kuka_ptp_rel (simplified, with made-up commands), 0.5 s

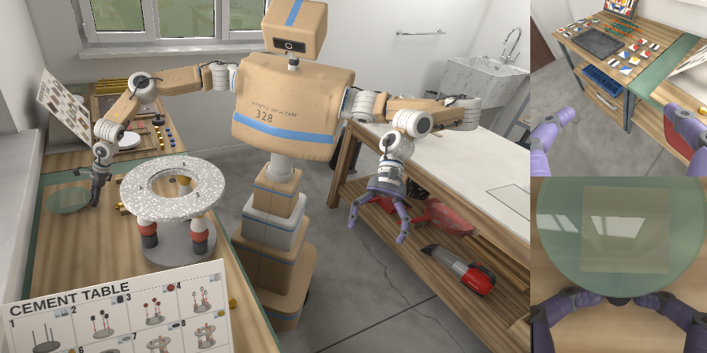R joints 85 54 -122 59 -43 -4 -123, 467 -604 791, 26 -27 -93, -71 -71 0, 29, tips 0 -24 129, 0 22 130. L joints 135 66 -124 122 -53 -25 -132, 516 380 1103, 81 0 -58, -1 -100 0, 98, tips 0 58 146, 0 -57 146. Torso joints 500. Base. Camera 1132 276 1634, -78 -24 -59, -35 93 8

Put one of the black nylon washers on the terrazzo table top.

R: PTP_REL {A1 -0.03, A2 -0.08, A3 -0.01, A4 -0.12, A5 -0.01, A6 0.06, A7 -0.01}
R: GRIP(24.7)
R: SET_index({index_x 0.0, index_y -5.4, index_z -0.1})
L: PTP_REL {A1 -0.05, A2 -0.05, A3 -0.01, A4 -0.10, A5 0.06, A6 0.03, A7 -0.04}
L: GRIP(98.2)
